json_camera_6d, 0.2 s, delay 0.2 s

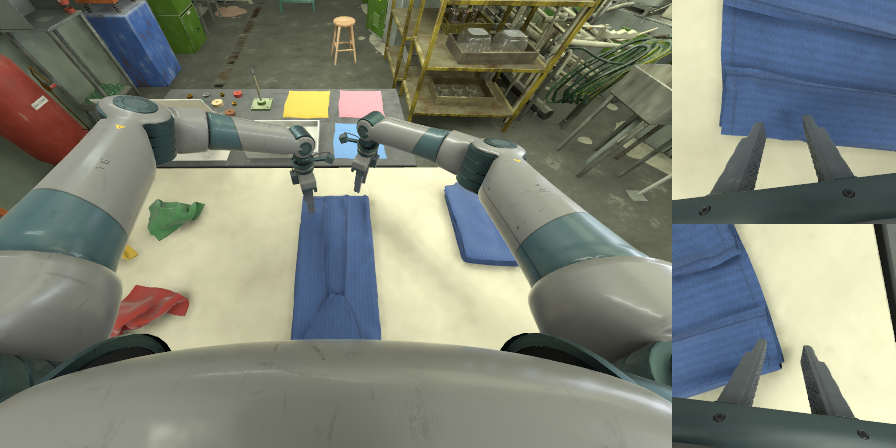R 95 -156 888, -4 52 85, 45 -75 48, 44. L -98 -73 831, 2 60 80, 30 76 -58, 47. Base. Head 0 58. Camera 1558, 0 -53 -85
{"right": {"position": [0.095, -0.156, 0.888], "rotation": [-0.891, -0.406, 0.203, 0.451, -0.751, 0.482], "gripper": 0.044}, "left": {"position": [-0.098, -0.073, 0.831], "rotation": [0.955, -0.247, 0.167, 0.298, 0.762, -0.575], "gripper": 0.047}, "base": [0.000, 0.000, 0.000], "head": [-0.002, 1.011]}

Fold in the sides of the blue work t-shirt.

{"right": {"position": [0.090, -0.147, 0.888], "rotation": [-0.988, -0.136, 0.076, 0.155, -0.801, 0.578], "gripper": 0.044}, "left": {"position": [-0.095, -0.119, 0.869], "rotation": [0.994, -0.087, 0.062, 0.106, 0.790, -0.603], "gripper": 0.047}, "base": [0.000, 0.000, 0.000], "head": [-0.002, 1.011]}
